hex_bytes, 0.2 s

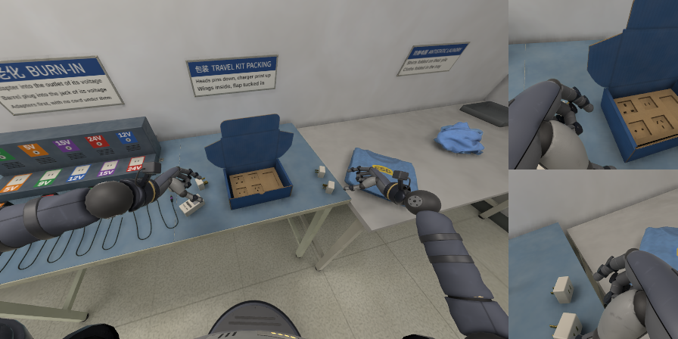R 371 501 434, -67 63 40, 44 -11 89, 52, tips 15 1 125, 15 93 126, 6 44 74, -10 40 66, -21 39 60. L -175 418 328, 64 75 17, 26 0 -97, 51, tips 15 -2 124, 15 -91 126, 6 -44 74, -10 -40 66, -21 -39 60. Head 1 46. Camera 587, 0 72 70, 100 0 0

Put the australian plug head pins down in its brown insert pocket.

7FD7C385684988C86874A8008008008008008008008008008008008008008008008008008008008008007A2800800800800800800800800800800800800800800800800800
